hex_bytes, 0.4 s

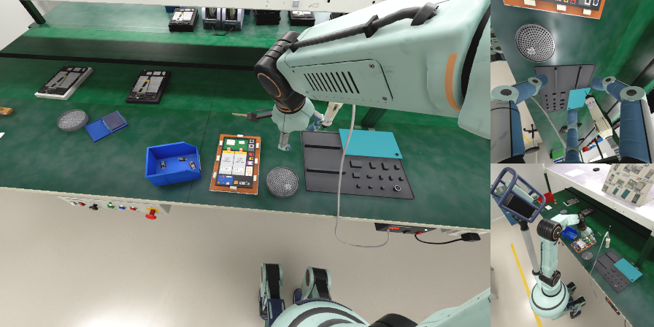R 136 417 367, 29 91 29, 44 -40 81, 73, tips 0 -51 147, 36 21 146, -36 21 146. Base. Head 5 58. Camera 636, 0 85 53, 100 0 0

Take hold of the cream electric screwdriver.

6FD96A7F37A973095464F8007DF7FE86E840813792840813800800800800800
